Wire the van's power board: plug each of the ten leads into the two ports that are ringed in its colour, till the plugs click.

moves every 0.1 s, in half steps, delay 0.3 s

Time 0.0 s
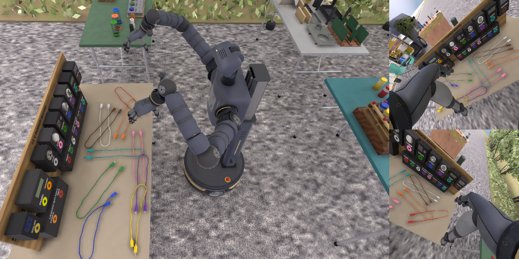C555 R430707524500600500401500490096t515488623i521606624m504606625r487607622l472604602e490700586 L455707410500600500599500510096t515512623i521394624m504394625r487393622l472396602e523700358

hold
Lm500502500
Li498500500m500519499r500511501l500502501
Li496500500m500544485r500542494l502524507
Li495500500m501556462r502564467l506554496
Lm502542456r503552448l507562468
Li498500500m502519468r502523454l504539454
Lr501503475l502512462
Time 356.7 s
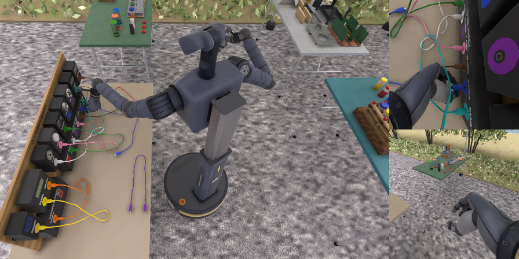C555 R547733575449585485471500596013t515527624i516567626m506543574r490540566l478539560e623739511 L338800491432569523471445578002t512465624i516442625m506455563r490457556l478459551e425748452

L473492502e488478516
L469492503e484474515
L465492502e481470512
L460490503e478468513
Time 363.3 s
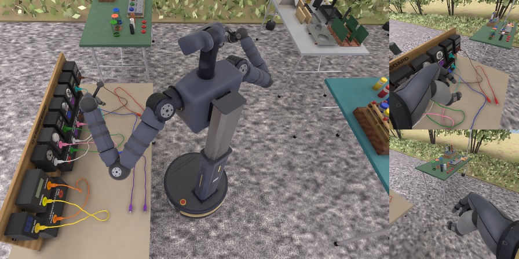C555 R542733575450585483468500595013t515527624i516567626m506543574r490540566l478539560e621739514 L388733451528585545585500448014t515474625i515433625m507457574r490460566l479461560e430737358

B500500548
L499500498 B500500554
R498498500 L499500498500498500500 B500500558
B500500562
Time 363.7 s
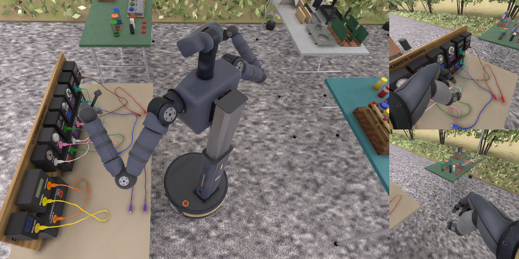C555 R525733576452585477457500590013t515527624i516567626m506543574r490540566l478539560e612739523 L387733434522585548591500459014t515474625i515433625m507457574r490460566l479461560e439737348

B500500567
R500500500 B500500571
B500500574
L500500498 B500500577
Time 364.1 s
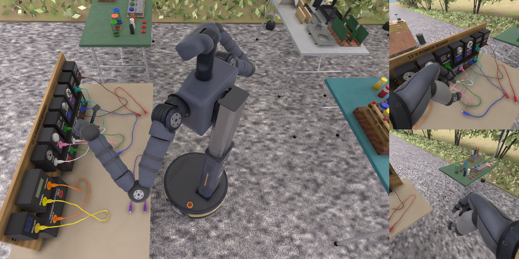C555 R499733573457585469442500581013t515527624i516567626m506543574r490540566l478539560e596739536 L389733409513585551597500476014t515474625i515433625m507457574r490460566l479461560e454737334

B500500580
B500500583
B500500585
R500500498 B499500586
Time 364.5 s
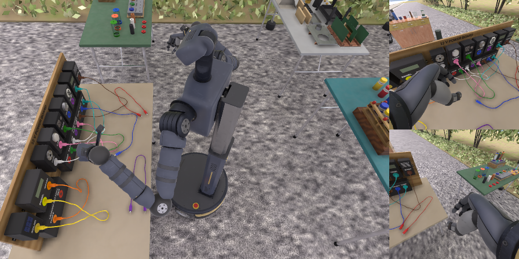C555 R469733563465585460425500566013t515527624i516567626m506543574r490540566l478539560e572739549 L398733379501585553600500498014t515474625i515433625m507457574r490460566l479461560e478737321

B499500587
L502500500 B500500588
R500500500 B500500588
B500500587
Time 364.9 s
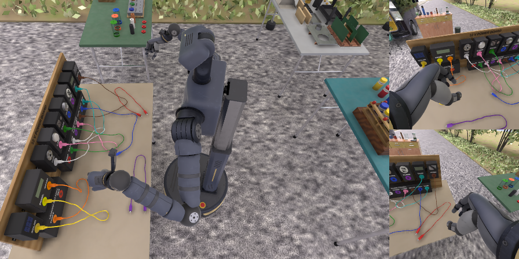C555 R439733545476585453411500546013t515527624i516567626m506543574r490540566l478539560e542739556 L416733348488585551597500523014t515474625i515433625m507457574r490460566l479461560e507737312

L500500500 B500500586
B500500585
B500500584
B500500581
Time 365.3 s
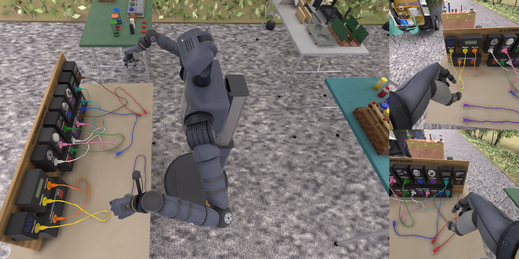C555 R413733518489585448402500521013t515527624i516567626m506543574r490540566l478539560e510739555 L442733322475585547588500547014t515474625i515433625m507457574r490460566l479461560e539737311

B500500578
B500500575
B500500572
B500500568
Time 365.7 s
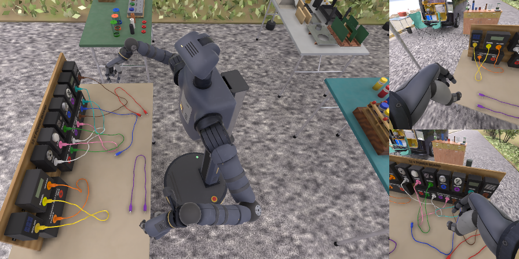C555 R396733487502585447400500497013t515527624i516567626m506543574r490540566l478539560e481739547 L472733305464585539574500567014t515474625i515433625m507457574r490460566l479461560e569737318

B500500563
R500500502 B500500558
L498500501 B500500553
B500500548
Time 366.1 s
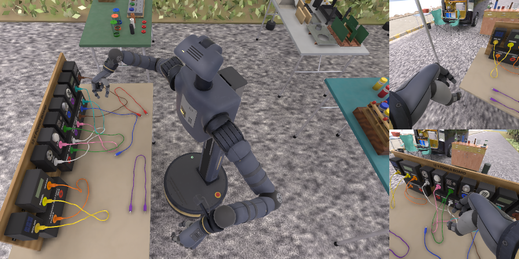C555 R388733459513585449403500476013t515527624i516567626m506543574r490540566l478539560e458739535 L500733296457585531558500581014t515474625i515433625m507457574r490460566l479461560e593737329

R501500502 B500500543
B500500538
B500500532
B500500525
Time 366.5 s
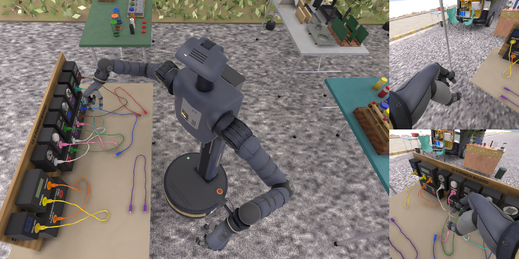C555 R386733437520585451408500462013t515527624i516567626m506543574r490540566l478539560e442739522 L521734293453585524545500589014t515474625i515433625m507457574r490460566l479461560e609737341

L498500500 B500500519
R500500502 B500500513
L498498500 B500500507
R500500502
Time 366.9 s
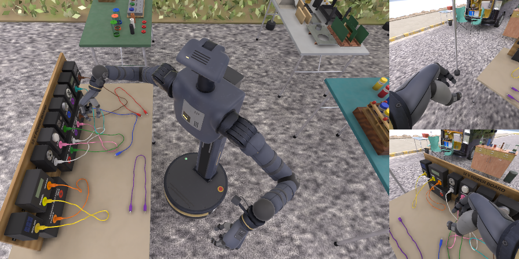C555 R386733425524585453411500453013t515527624i516567626m506543574r490540566l478539560e434739513 L533734293451585519537500593014t515474625i515433625m507457574r490460566l479461560e618737349

hold
hold
hold
R502506500500502500500
R503514503500506500500
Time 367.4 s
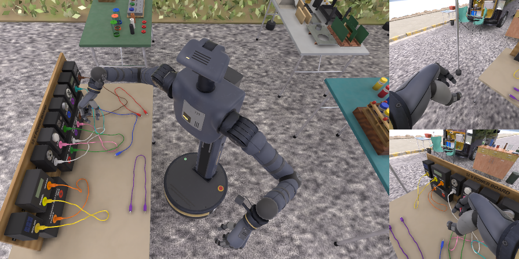C555 R386733422525585454412500452013t515527624i516567626m506543574r490540566l478539560e432739511 L536733293451585519535500594014t515474625i515433625m507457574r490460566l479461560e620737351

R496530507498520500500
R483544510496534499500
R473556510499542498500
R468568507500546498500
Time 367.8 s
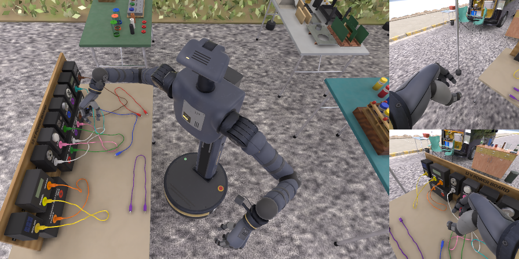C555 R386735423524585453411500455013t515527624i516567626m506543574r490540566l478539560e434740511 L536733293451585519535500594014t515474625i515433625m507457574r490460566l479461560e620737351

R471576501502546499500
R481580495504546499500
R494582490506546499500
R507584487508546500500
